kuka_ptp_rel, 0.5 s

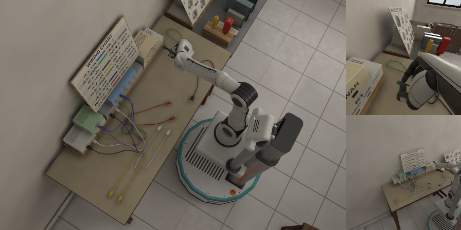R joints 12 1 120 -67 48 115, 596 -229 71, 46 -3 -89, -6 -100 0, 0, tips 25 53 154, 26 79 157, 9 64 89, -15 61 79, -31 60 72. Torso joints 375. Base. Camera 127 744 1973, 13 -31 -94, -85 -52 6

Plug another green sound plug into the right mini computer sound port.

PTP_REL {A1 -1.12, A2 3.17, A3 -2.77, A4 -1.00, A5 2.25, A6 1.68}
GRIP(0.2)
SET_thumb({thumb_x -0.3, thumb_y -1.1, thumb_z 0.2})
SET_index({index_x 0.4, index_y 1.9, index_z 1.0})
SET_middle({middle_x 0.0, middle_y 0.0, middle_z -1.1})
